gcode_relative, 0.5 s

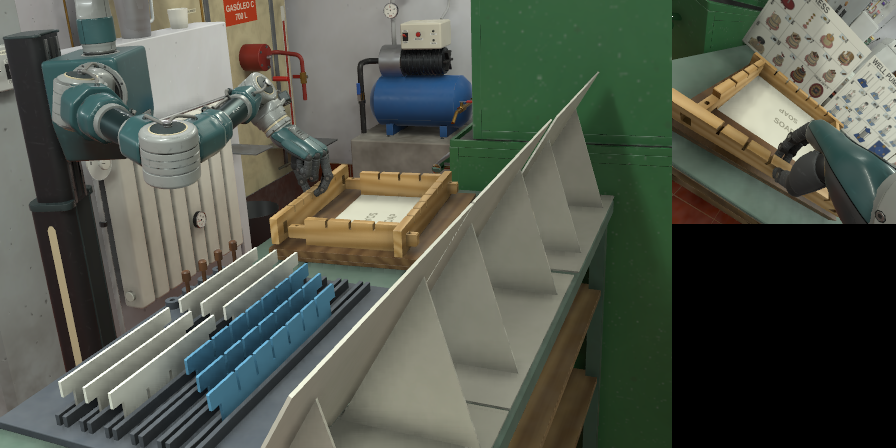R 495 -108 81, 0 1 -100, 96 -29 0, 9, tips 15 34 124, 24 58 125, 7 59 124, -10 43 56, -22 42 51. Base. Camera 719 -1637 551, -11 94 -34, 99 9 -7

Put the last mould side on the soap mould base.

G91 G1 X3.2 Y-0.7 Z-7.1 A0.0 B0.0 C0.0 S0.0
